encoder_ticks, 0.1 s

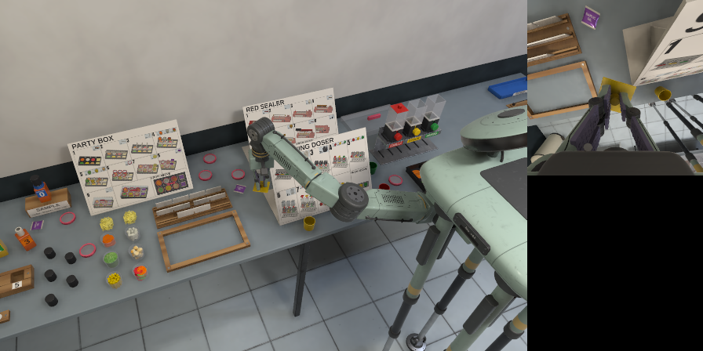R joints -87 106 82 61 -100 -106 37, 577 512 985, -2 0 -100, -23 -97 0, 14. Torso joints 610. Base. Camera -394 878 2107, 65 -25 -72, -36 -93 0
1055,3257,2982,2745,906,847,2466,14,610,0,0,2048

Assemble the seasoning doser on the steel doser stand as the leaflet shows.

1053,3258,2981,2749,905,847,2464,12,610,-1,-3,2048
